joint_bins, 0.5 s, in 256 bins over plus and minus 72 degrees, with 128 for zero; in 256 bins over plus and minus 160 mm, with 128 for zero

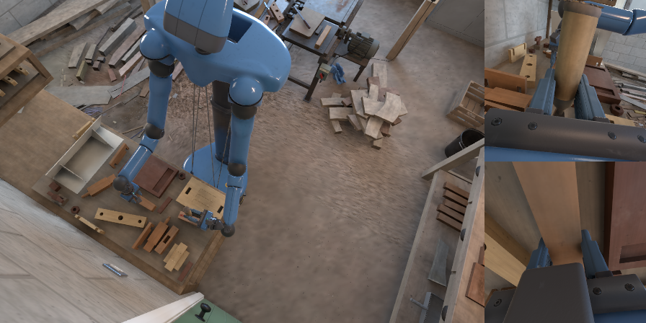R joints -4 25 66 3 -91 94, 586 -168 869, 0 6 -100, -100 0 0, 42. L joints 22 18 61 87 -104 78, 530 164 1001, 14 -99 0, -99 -14 0, 29. Torso joints 771. Base. Camera 708 503 2443, -37 -15 -92, -49 87 5

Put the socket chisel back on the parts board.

129 129 119 128 135 127 157 128 128 128 128 128 128 0 128 128 128 128
